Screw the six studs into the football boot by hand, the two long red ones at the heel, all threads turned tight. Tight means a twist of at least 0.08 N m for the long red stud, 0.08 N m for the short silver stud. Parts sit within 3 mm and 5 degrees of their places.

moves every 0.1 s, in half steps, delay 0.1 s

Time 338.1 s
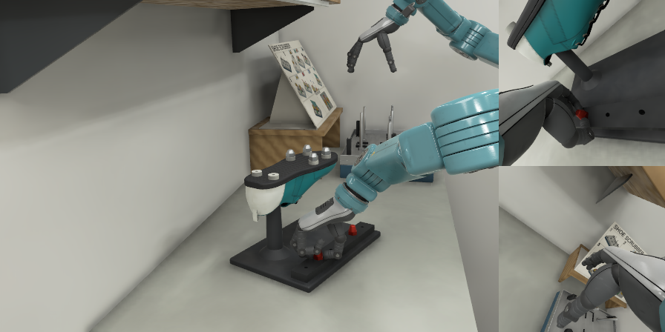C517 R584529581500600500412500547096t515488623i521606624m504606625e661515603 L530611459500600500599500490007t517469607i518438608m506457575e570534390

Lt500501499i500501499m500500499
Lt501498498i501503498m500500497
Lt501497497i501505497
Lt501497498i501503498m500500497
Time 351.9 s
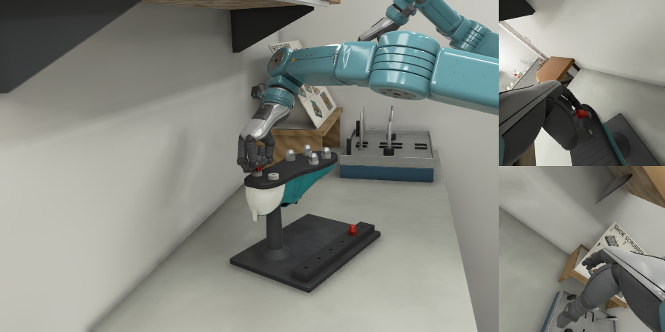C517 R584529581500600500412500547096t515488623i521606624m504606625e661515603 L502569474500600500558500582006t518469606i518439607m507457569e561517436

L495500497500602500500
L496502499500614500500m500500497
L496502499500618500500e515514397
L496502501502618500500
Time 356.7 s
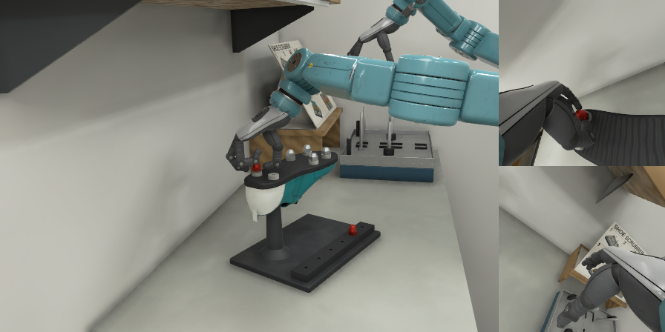C517 R584529581500600500412500547096t515488623i521606624m504606625e661515603 L501569474500600500597500523013t518473607i518433608m507456574e561522414

L502502502498404500500t500502500i500501500
L500502502500444500500t500500499i500501499m500500499
L500504500500506498500t500498498i500503498m500500497e502492498
L500500498500562498500t501495498i501505498
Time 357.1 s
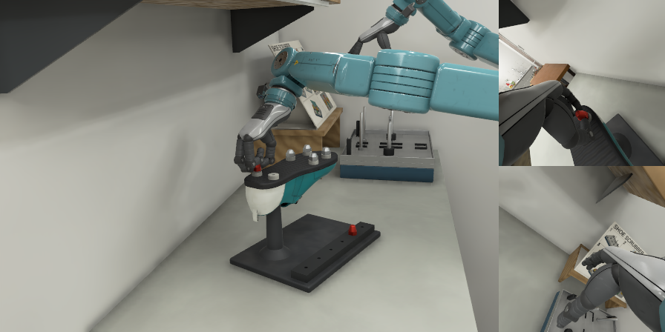C517 R584530581500600500412500547096t515488623i521606624m504606625e661515603 L501569474499600500564500577010t517471606i518437608m507456574e559522432

L500500498500598498500m500500497
L498500498500612500500t500495499i500504499m500500497
L498500498502618500500i501504499m500500497
L498502498502616500500t500495498i501505499m500500497e521516415
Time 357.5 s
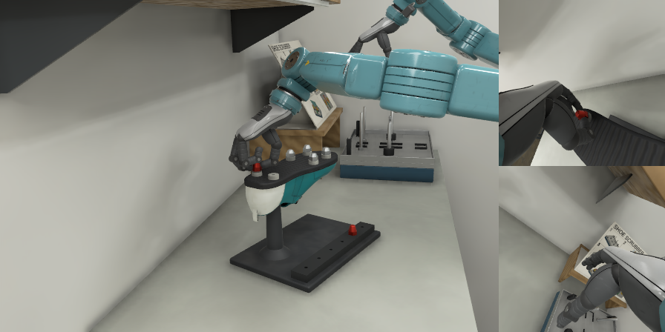C517 R584529581500600500412500547096t515488623i521606624m504606625e661515603 L501569474500600500596500528007t518469606i518439607m507456571e561522416

L496502499500612500500t500494498m500500497
L496502501500608500500t500495498m500500497
L496502501502604500500m500500497
L496502501502600500500
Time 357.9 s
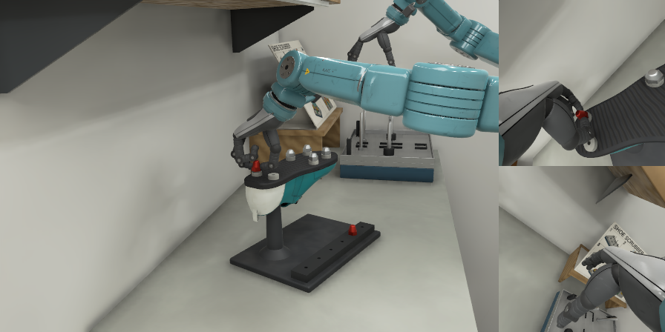C517 R584529581500600500412500547096t515488623i521606624m504606625e662515603 L501568474501600499587499451006t518468606i518439607m507456567e564525403

L496502501502600500500t500498499i500502499m499500500
L496502501502594502500t500501500i500499500m500500502
L496502501502536502500
L498502498502462500500t499503500i500498500e510486476
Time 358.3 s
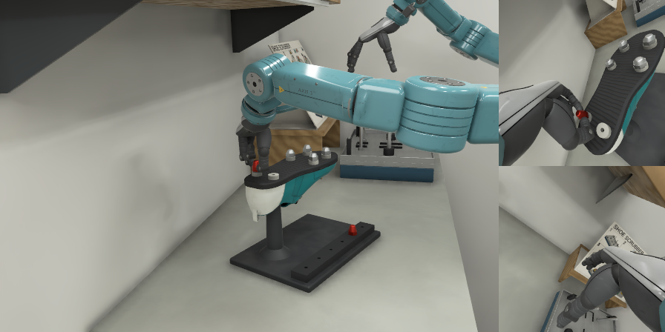C517 R584529581500600500412500547096t515488623i521606624m504606625e662515603 L501568474500600499536499407006t518469607i518439608m506456566e562530407

L500500498500416500500t499503500i500497500
L502498500500404500500t499505500i499495500
L502500500502402500500t500503500i499495500m500500503
L502500498502398500500t500502500m500501505
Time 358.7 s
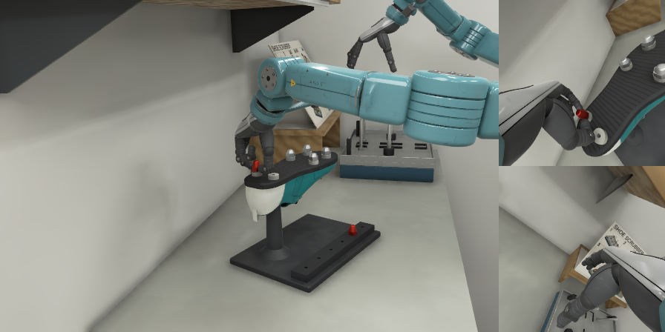C517 R584529581500600500412500547096t515488623i521606624m504606625e661515603 L501569474500600499571499430012t517472607i518436608m507456567e564527403

L502500500500392500500m499500505
L502498502500386500500m499500504e482472566
L500498500500384502500t500496500i500504500m500500503
L500498500500382502500t500495500i500505500m500500502
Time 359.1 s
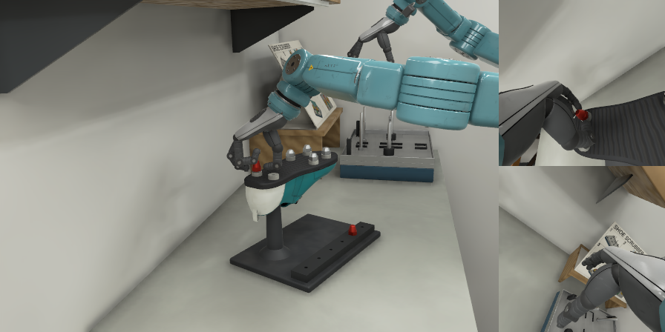C517 R584529581500600500412500547096t515488623i521606624m504606625e661515603 L501569474501600500600499498015t517474607i517432608m506456572e562522409

L502500500500386500500e484494609
L502502502498400498500t500502500i501505500
L502502502498422498500t500500499i500501499
L502502502500458498500t500498498i500502498m500500497
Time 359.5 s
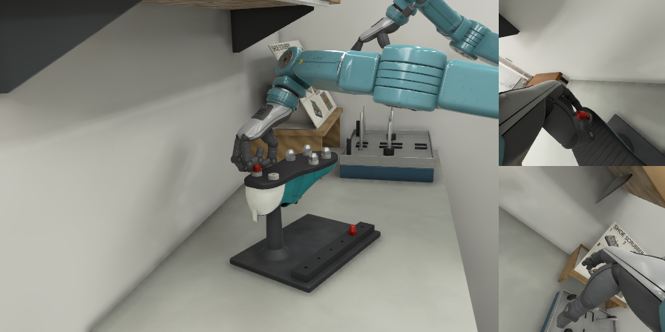C517 R584529581500600500412500547096t515488623i521606624m504606625e661515603 L501568474500600500572500569010t517472607i518437608m506457574e560520429

L502502502500486500500t501493498i501504498
L502500500t501500501i500499501m500500499
Li500499501m500500502
Lt500499500i500501500m500500501
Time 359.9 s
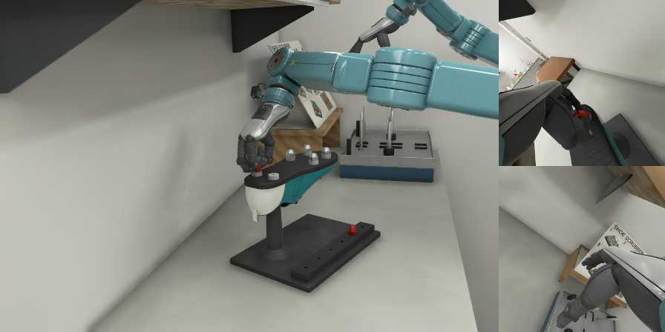C517 R584529581500600500412500547096t515488623i521606624m504606625e661515603 L502569474500600500557500582006t518469606i518439607m506457572e559521435

L500502500500522500500t500495498i500504498m500500497
L498500498500554500500t500494497i500505498e502486445
L498500498500586500500t500495498i501505498m500500497
L498500498502604500500m500500497
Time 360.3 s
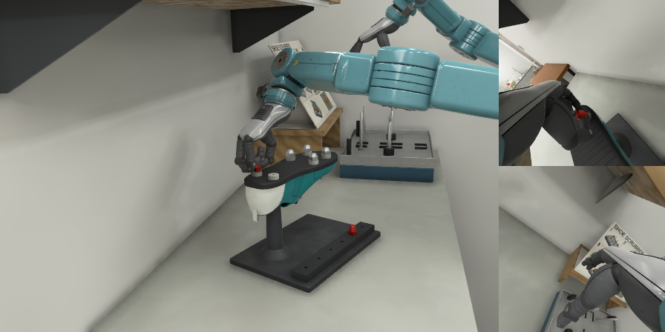C517 R584529581500600500412500547096t515488623i521606624m504606625e661515603 L502569474500600500571500571006t518469606i518439607m506457570e560520430

L498500498502614498500m500500497
L496500499500618500500t500495498m500500497e520516403
L496500499500616500500m500500497
L496500501500610500500m500500497
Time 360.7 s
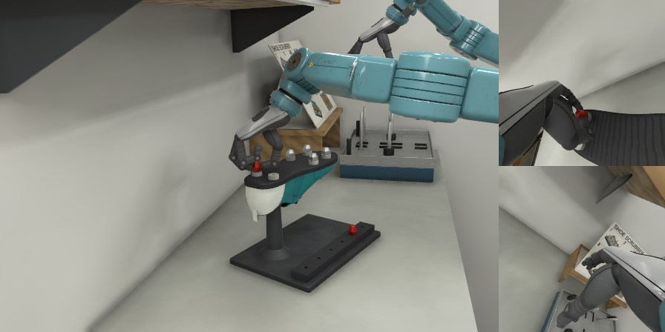C517 R584529581500600500412500547096t515488623i521606624m504606625e661515603 L501569474501600500600499500005t518468606i518439607m506456567e562522410

L496500501502606500500
L496500501502602500500m500499498
L496500501502598500500t500497499i500504499
L496500501502598502500t500499500i500501500m500500501
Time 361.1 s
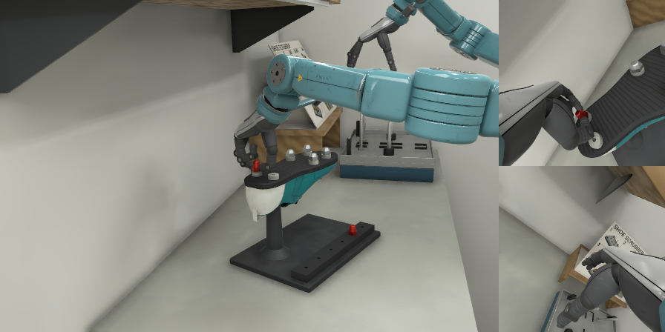C517 R584529581500600500412500547096t515488623i521606624m504606625e661515603 L501569474501600499573499431005t518468606i518439607m506456564e564527402

L496500503502596502500t500501500i500499500e477530559
L498502502502542500500t499502500i500498500
L500502500500466498500t499503500i500498499
L501500496500416500500i500497500
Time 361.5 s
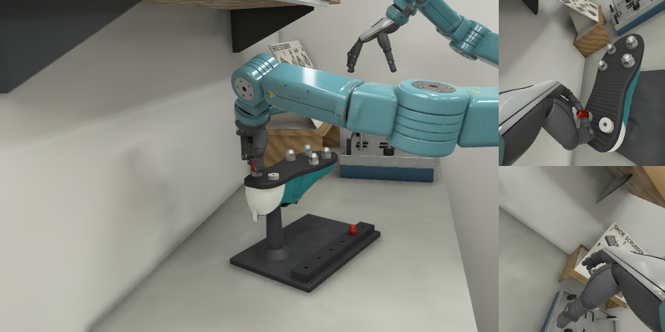C517 R584529581500600500412500547096t515488623i521606624m504606625e661515603 L500569474500600500525500403007t519469607i518438607m506456565e561532410

L502500498500402500500t499505500i499495500m500500502
L502500500502402500500t499503499m500501505
L500500502502398500500m500500506
L502500500500394500500m500500506
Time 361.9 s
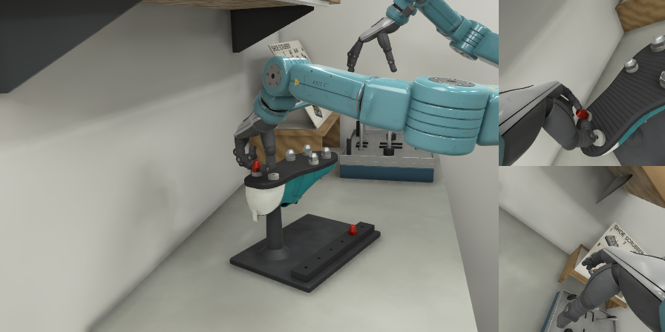C517 R584529581500600500412500547096t515488623i521606624m504606625e661515603 L501569474500600499578499437014t517474606i517433607m506457567e564529402

L502500500500390500500i500499500m500500505
L502500500500386502500t500499500i500501500
L500500500500382500500t501496501i501505501m500500502e480482591
L502500500500382500500
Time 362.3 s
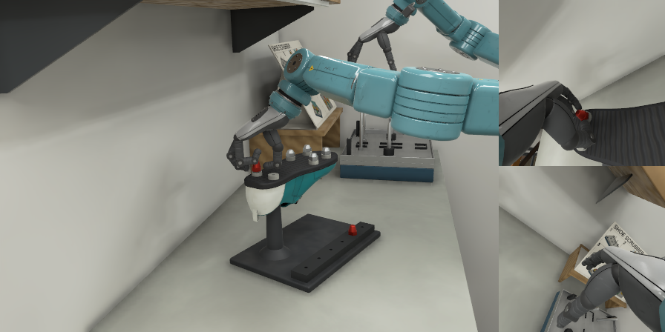C517 R584529581500600500412500547096t515488623i521606624m504606625e661515603 L501569474500600500600500510014t517474606i517432607m506457574e561526411

L504498501498394500500t500496500i500505500
L502502502498412498500t500500499i500501499
L500502502500466498500t500499498i500502498m500500498
L500502500500530500500t500497499i500503498m500500497e502496467
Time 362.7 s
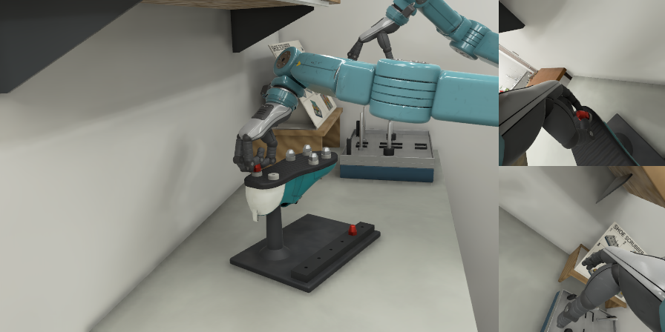C517 R584529581500600500412500547096t515488623i521606624m504606625e662515603 L501568474500600500567500575008t517470606i518438608m506457574e559525431

L499500496500580500500t501495499i501505498m500500497
L500500498500606500500m500500497
L498502498500616500500m500500497e519508393
L498502498500618500500t500496498m500500497
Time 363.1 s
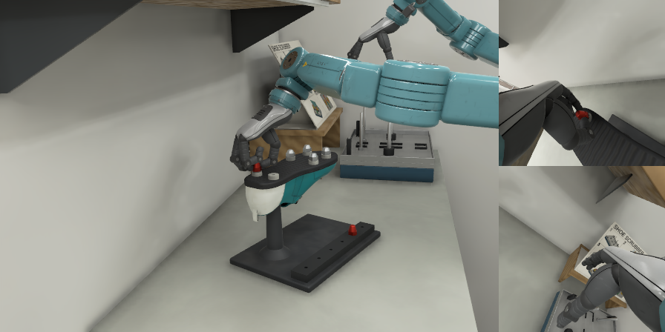C517 R584529581500600500412500547096t515488623i521606624m504606625e661515603 L501568474500600500592500540006t518469606i518440607m506457571e560525419

L498502498500614498500m500500497
L496502501502610498500i500504499m500500497
L496502501502606500500m500500497
L496502501502602502500m500500497
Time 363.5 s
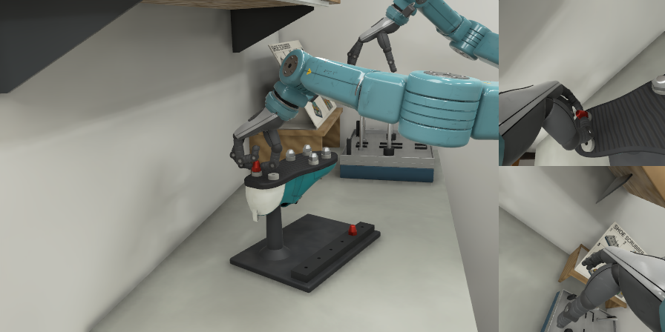C517 R584529581500600500412500547096t515488623i521606624m504606625e661515603 L501569474501600499592499461005t518468606i518439607m506457567e563528404

L496502501502600502500t500498499i501503499m500500499e494516511
L496502501502598500500t500499500i500501500m500500501
L496502503502576500500t500501500i500499500m500500502
L498502500500506500500t500502500i500498500
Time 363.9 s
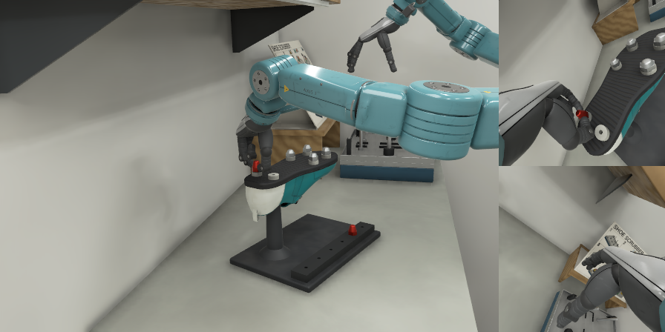C517 R584529581500600500412500547096t515488623i521606624m504606625e661515603 L501568474500600499544499410005t519468606i518439607m506457565e562532406

L498502498500440500500t499503500i500498500
L500500498500408500500t499503500i500497500e515478463
L502500500502404500500t499504500i499496500m500500501
L502500500502400500500t499503500i499496500m500500504
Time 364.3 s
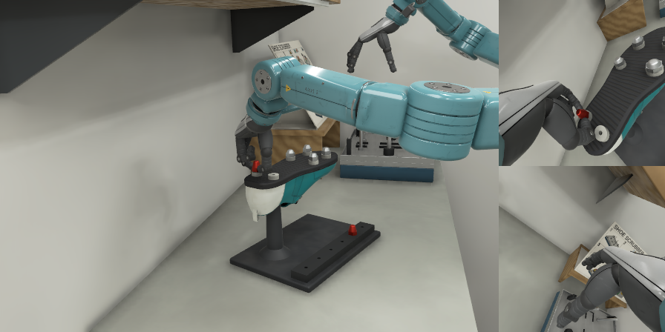C517 R584529581500600500412500547096t515488623i521606624m504606625e661515603 L500569474500600499564499423009t518471606i518436607m506457567e563531403

L502500500500396500500m500500506
L502498500500390500500e486474547
L502498500500386502500m500500504
L500498500500382502500t500495500i500505500
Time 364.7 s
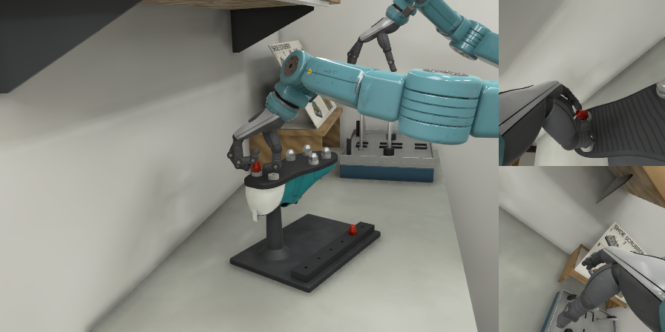C517 R584529581500600500412500547096t515488623i521606624m504606625e661515603 L501569474501600500599499486014t517474606i517433607m506457572e562526407

L502502502500382500500
L502502502498392498500e488492608
L502500502498406498500t500501500i500500499
L502500500500456500500t500500499i500501499m500499499
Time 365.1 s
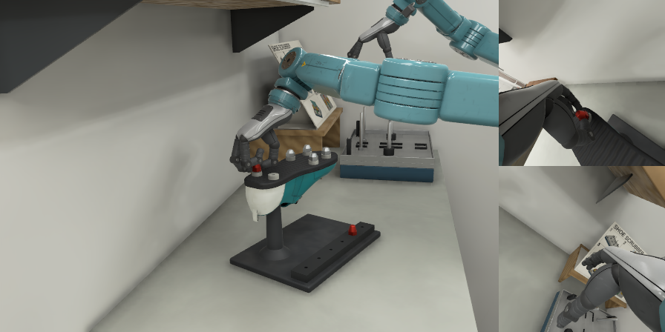C517 R584529581500600500412500547096t515488623i521606624m504606625e661515603 L501569474500600500579500562009t517471606i518437608m506457574e559524426

L502502500500520500500t501498498i501503498m500500497
L499502496500572500500t501495498i501505498
L498500498500602500500i501505499m500500497e509500405
L496500499500614498500t500495499m500500497
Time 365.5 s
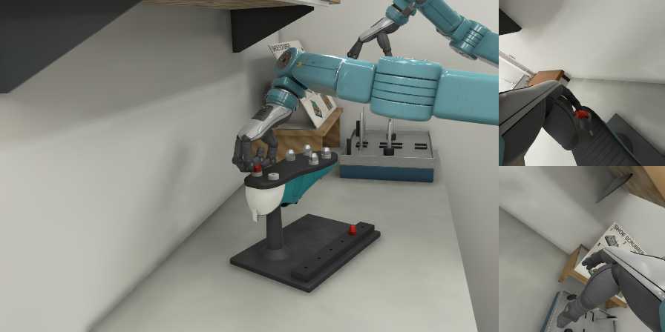C517 R584529581500600500412500547096t515488623i521606624m504606625e661515603 L501569474500600500580500560007t518470605i518439606m506457571e559524425

L496500501500618498500i500504499m500500497
L496502501502616500500t500495498m500500497
L496502501502612500500m500500497e519516439
L496502501502606500500m500500497
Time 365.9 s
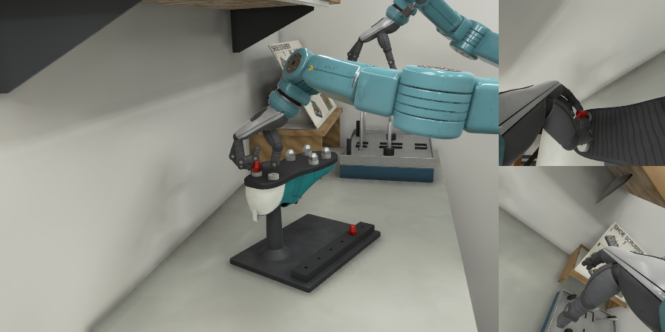C517 R584529581500600500412500547096t515488623i521606624m504606625e662515603 L501569474501600499599499483006t518469606i518439607m506457568e562527407

L496502501502602500500i501505498m500500497
L496502501502600502500t500497498i501504498
L496502503502598502500t500499500i500501500m500500501
L496502503502586500500t500501500i500499500
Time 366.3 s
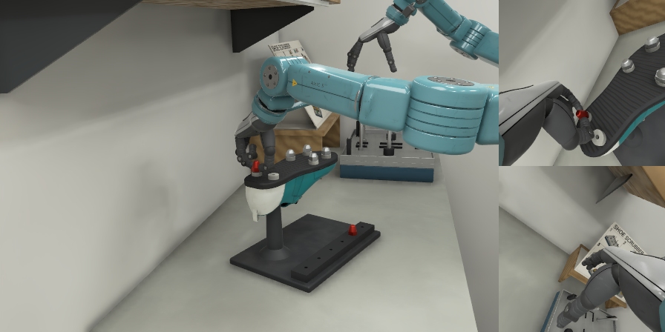C517 R584529581500600500412500547096t515488623i521606624m504606625e662514603 L501569474500600499562499421006t518469606i518439607m507457564e563530403

L498502500502522500500t500502500
L498502498500450500500t499503500i499498500e513486469
L502500498500412500500t499503500i499497500
L502498500500404500500t499504500i499495500m500500502
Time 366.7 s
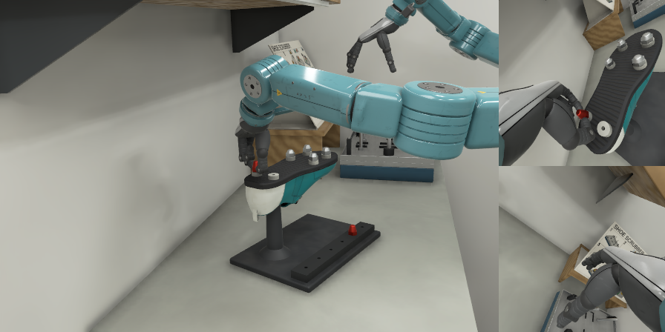C517 R584530581500600500412500547096t515488623i521606624m504606625e662515603 L500569474500600499547499412008t518471606i518438607m506457566e562531405

L502500502502400500500m500500505
L500500500502396500500m500500506
L502500500500392500500m500500505
L502498500500386500500m500500503e482474566
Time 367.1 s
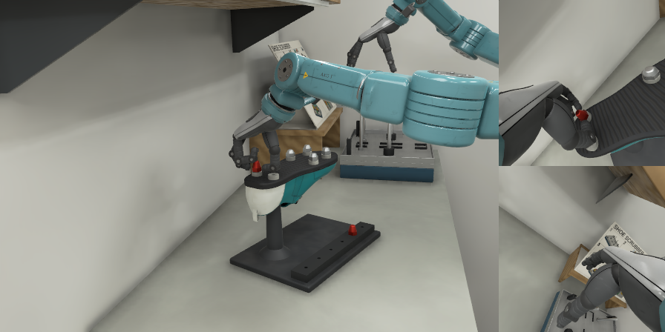C517 R584529581500600500412500547096t515488623i521606624m504606625e662514603 L501569474501600500593499463014t517474606i517433607m506457570e563527404

L500498500500382502500t500495500i500504501m500500502
L500498500498382502500
L502500502498390500500i500505500
L504502501500404498500t500501500i500501500e493494601
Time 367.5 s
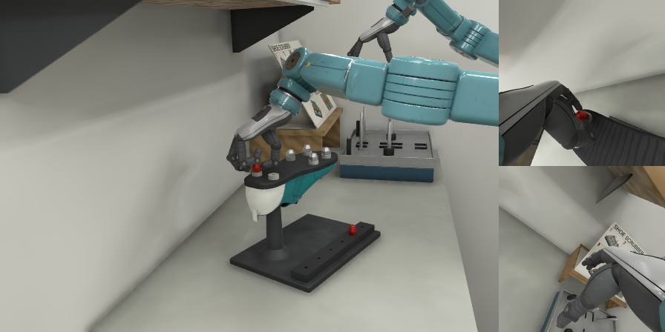C517 R584529581500600500412500547096t515488623i521606624m504606625e661515603 L501569474500600500590500543010t517472607i517435608m506457574e560523420

L502504502500428498500t500499499i500502499m500500499
L502500500500464500500t501498498i501503498m500500497
L502500500500490500500t501494498i501506497
Lm500500497
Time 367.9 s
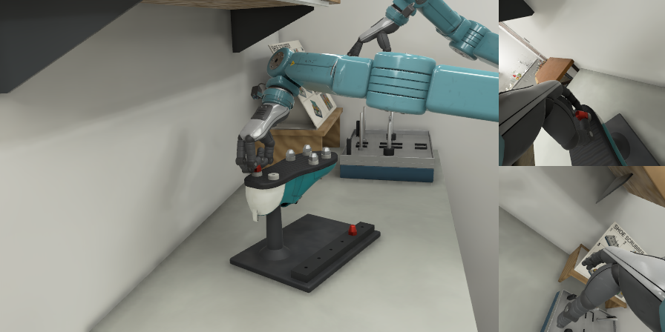C517 R584529581500600500412500547096t515488623i521606624m504606625e661515603 L502569474500600500558500582008t517470606i518438607m507457573e559523435

Lt500495499m500500497
L500502500500504500500i500504499m500500497
L498502498500536500500i501505499m500500497
L498502498500576500500t501495498m500500497
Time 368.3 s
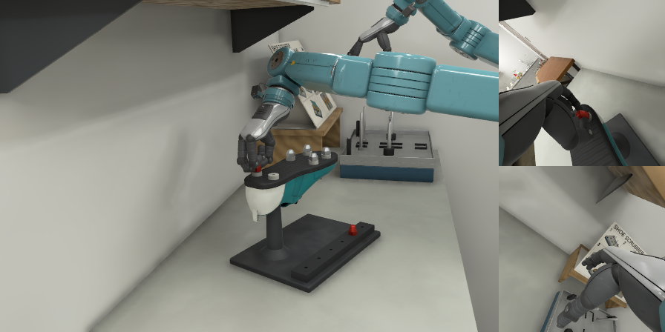C517 R584529581500600500412500547096t515488623i521606624m504606625e661515603 L502568474500600500558500581005t518469606i518439607m507457569e559523435

L498504498500604498500m500500497
L496504499500614498500m500500497e515508393
L496504499500618500500
L496504501500618500500
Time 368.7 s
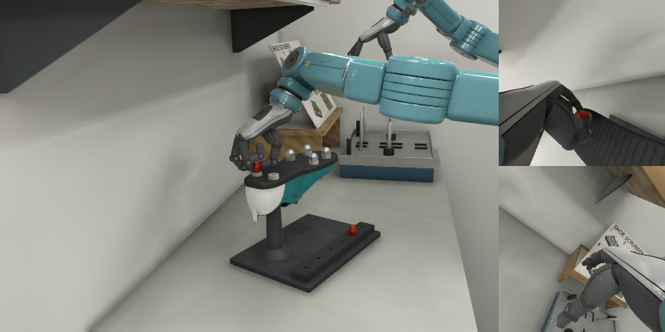C517 R584529581500600500412500547096t515488623i521606624m504606625e661515603 L501568474501600500595500530005t518468606i518440607m507457565e560523417

L496504501500614500500m500499499e518518435
L496504501502608500500
L496504501502602500500
L496504501502600500500
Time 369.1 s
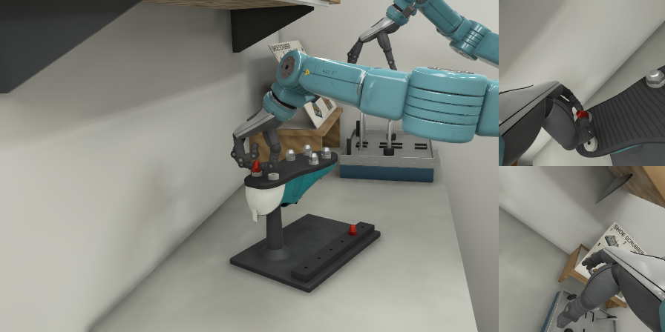C517 R584529581500600500412500547096t515488623i521606624m504606625e661515603 L501568474501600499588499452005t518468606i518439607m507456563e564527403

L496504503500600502500t500497498i500503498
L496502503500602502500t500499500i500501500
L498502502500594500500t500501500i500499500
L498502502502528500500t499502500i500499500
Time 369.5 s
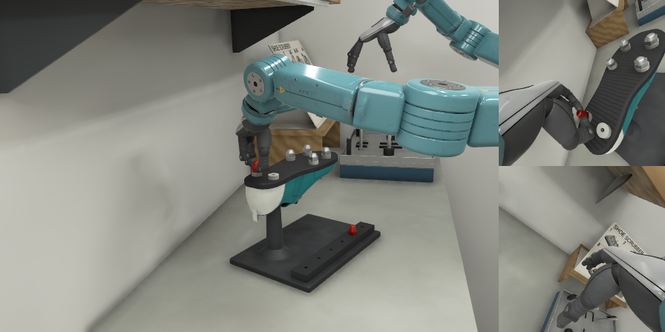C517 R584529581500600500412500547096t515488623i521606624m504606625e661515603 L501568474500600499536499407005t519468606i518439607m507456563e561531408

L500502500502450500500t499503501i500498500
L501502496500408500500t499503501i500497500
L502500498500402500500t499505500i499494500m500501503
L502500502502400502500t499503499i499495500m500500506
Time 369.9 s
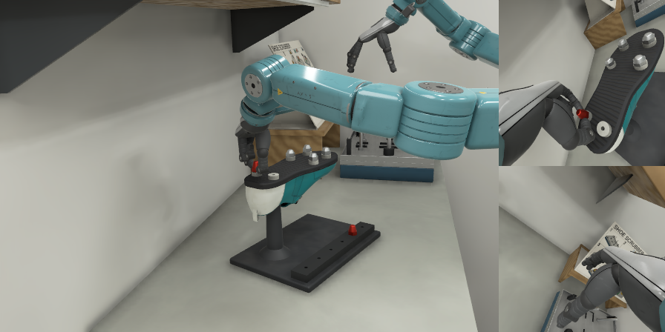C517 R584529581500600500412500547096t515488623i521606624m504606625e661515603 L501569474500600499550499413010t518471607i518437608m507456563e562531405

L502500502502398502500m500501507
L502498498500394500500m500500506
L500498500500388500500m500500505
L500498500500384500500t500497500i500503500m500499504e479478575
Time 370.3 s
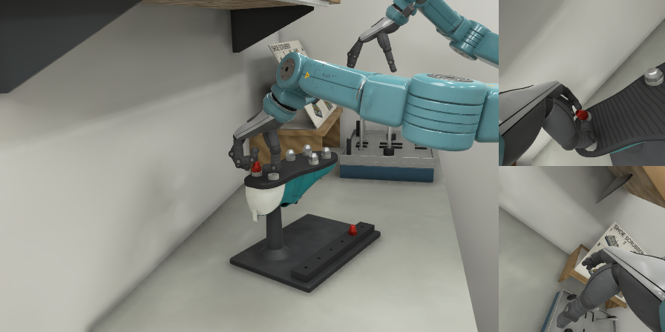C517 R584529581500600500412500547096t515488623i521606624m504606625e661515603 L501569474501600499595499468014t517474606i517432608m507457570e563528404

L502500500500382500500t501495500i501505500
L502500500500382500500
L502504502498388500500i500505500e488496610
L502502502498410500500t500501500i500501500
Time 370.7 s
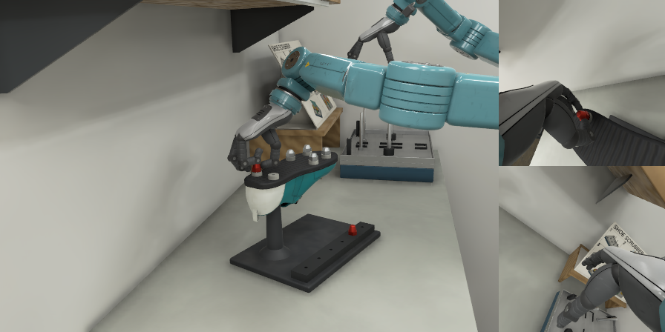C517 R584529581500600500412500547096t515488623i521606624m504606625e662514603 L501568473500600501588499548010t517471606i518436608m507456574e559525421

L502500502498474500500t500500499i500502499m500500498
L500500500500542500500t500498498i501503498m500500497
L497500496500590500500t500494498i501505498m500500497e507498409
L498500498500610498500i501505498m500500497
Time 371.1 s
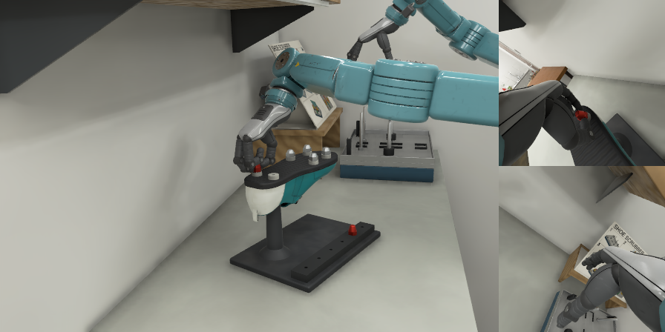C517 R584529581500600500412500547096t515488623i521606624m504606625e661515603 L501569474500600500575500567008t518470606i518438607m507456573e559525428

L498502498500616498500m500500497
L498502498502616498500t500494498i500504499m500500497e520516413
L498502498502614500500t501495498m500500497
L496502501502610500500i501505499m500500497
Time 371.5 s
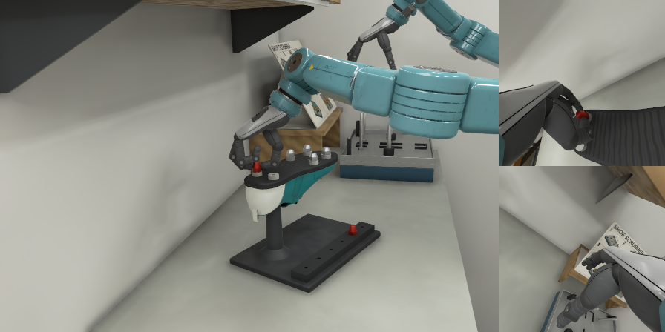C517 R584529581500600500412500547096t515488623i521606624m504606625e662514603 L501569474501600499600499493006t517469606i518439607m507456569e562527409

L496502501502604500500i501505498m500500497
L496502501502600500500
L496502501502598500500t500498499i500503499
L496502501500598500500t499500500i499500500m500500502
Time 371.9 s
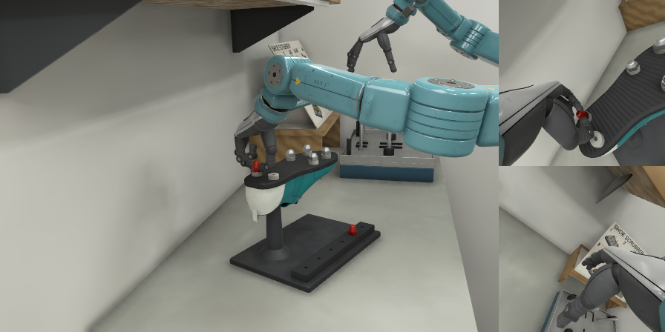C517 R584529581500600500412500547096t515488623i521606624m504606625e662514603 L501568474501600499568499427006t518468606i518439607m507456565e563531403

L496502503502556502500t500501500i500499500m500500502e487502531
L498502500502482500500t500502500i500498500
L500502498500426500500t499503500i499497500
L502500498500406500500t499503500i499497500
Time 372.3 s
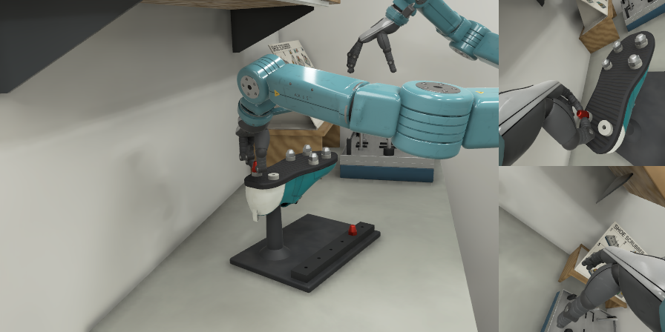C517 R584530581500600500412500547096t515488623i521606624m504606625e661515603 L500569474500600500540500408007t518469606i518438607m507456567e562532407

L502500500500402500500t499505500i499495500m500500503
L502500500502398500500t499503500m500501505
L502500500502394500500m500501505e491476530
L500500500500388500500m500500504
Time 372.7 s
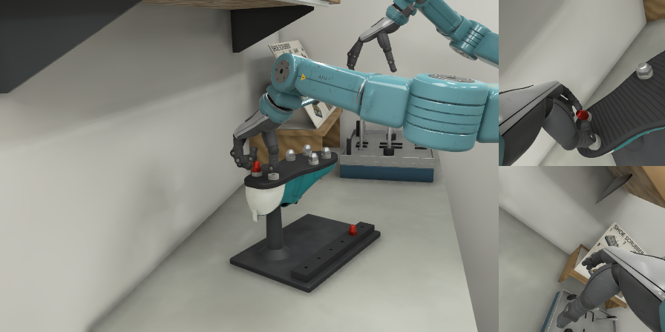C517 R584529581500600500412500547096t515488623i521606624m504606625e661515603 L501569474501600499589499455014t517474606i517433608m507456570e563528403

L500498500500384500500t500498500i500502500m499500503
L502500500500382502500t501495500i501505500e479486593
L502502502498384500500
L502500502498396500500i501505500
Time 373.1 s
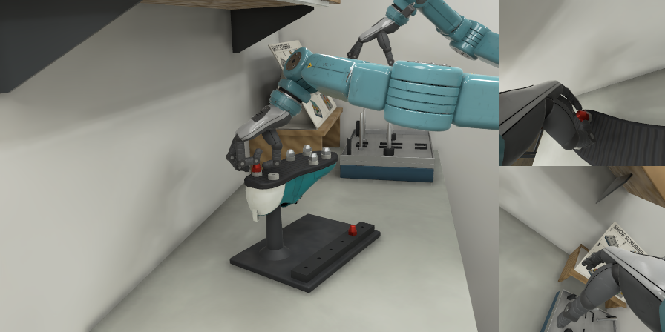C517 R584529581500600500412500547096t515488623i521606624m504606625e661515603 L501569474500600501594500533012t517473607i517434608m506457574e560524417

L502500502500418500500t500501499i500500499
L502502500500472500500t500499499i500501499m500500498e500494531
L500502498500530498500t500496498i500505498m501500497
L500500498500574498500t501495498
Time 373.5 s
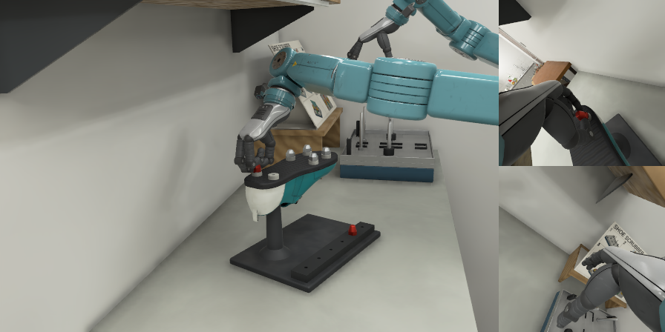C517 R584529581500600500412500547096t515488623i521606624m504606625e661515603 L501569474500600500564500577009t517471606i518437607m506457574e559524432

L498500498500596500500t501495499m500500497
L498500498500606500500t500494498i501505499m500500497
L498500498500608500500m500500497e518510411
L498502498500596500500i501505498m500500497
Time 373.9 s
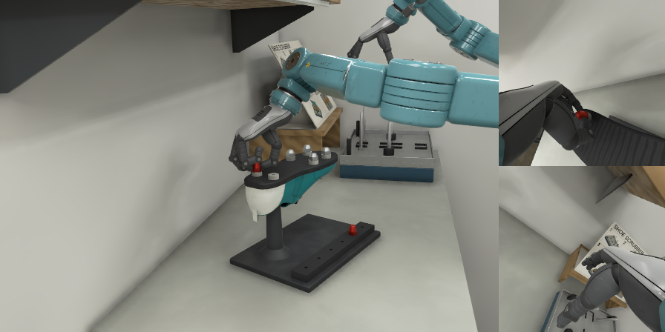C517 R584529581500600500412500547096t515488623i521606624m504606625e661515603 L501569474500600500597500526006t518469606i518440607m506457570e560525416

L498502498502574500500t500496498i501504498
L498502498502522500500t500499499i500502499m500500501
L498502498500468500500t500501500i500499500
L500502500500426500500t500502500e487482549
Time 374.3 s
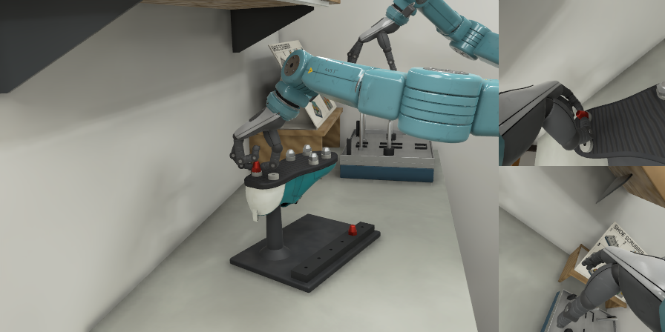C517 R584529581500600500412500547096t515488623i521606624m504606625e661515603 L501569474500600500598500478005t518469606i519440607m506457567e563527406

L500502500500404500500t500503500i500498500
L502500500500394500500t500503501i500497500
L502500502500394500500t500499500i500501500m500500505
L503500504498406500500t500496499
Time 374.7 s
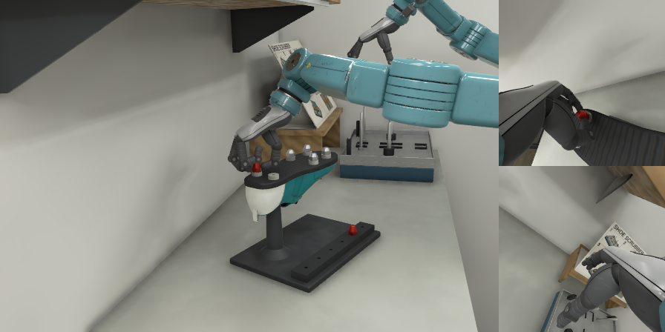C517 R584529581500600500412500547096t515488623i521606624m504606625e661515603 L501569473500600500592499539009t518472607i518438607m506457569e560524418

L503500504498424500500t500494498i500505499m500499501
L502500502500454500500t501493497i501505498m500500497e500496553
L502500500500482500500
L500500500t501495498i501505498m500500497
